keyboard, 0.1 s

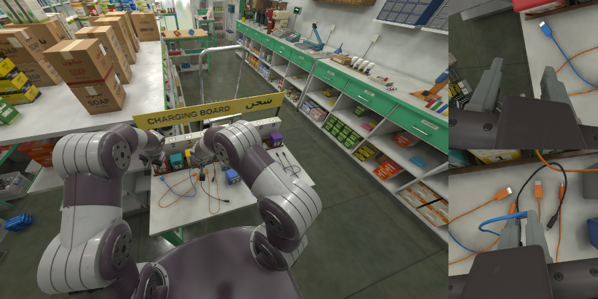R -122 644 464, -13 92 36, 94 0 34, 12. L -345 586 424, -39 90 16, 91 41 -10, 50. Base. Camera 779, 0 74 67, 100 0 0

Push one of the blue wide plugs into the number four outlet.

R> x11 L> a12 f13 k6 e9 j6
